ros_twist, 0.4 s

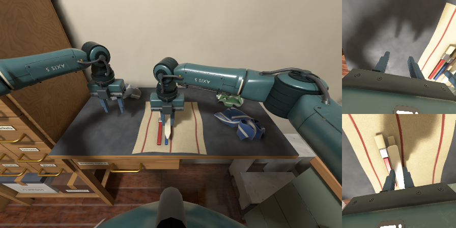R 493 13 907, 0 0 -100, 2 -100 0, 21. L 532 222 939, 0 1 -100, -1 -100 -1, 50. Base. Head 0 42. Camera 113 0 1291, 74 0 -67, 0 -100 0

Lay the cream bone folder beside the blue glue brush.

right_twist: {linear: {x: -0.001, y: 0.033, z: -0.047}, angular: {x: -0.01, y: 0.01, z: -0.02}}
right_gripper: {position: 0.013}
left_twist: {linear: {x: 0.000, y: 0.000, z: 0.000}, angular: {x: 0.00, y: 0.00, z: 0.00}}
left_gripper: {position: 0.050}
cmd_vel: {linear: {x: 0.000, y: 0.000}, angular: {z: 0.000}}
head: {pan: 0.00, tilt: 0.00}
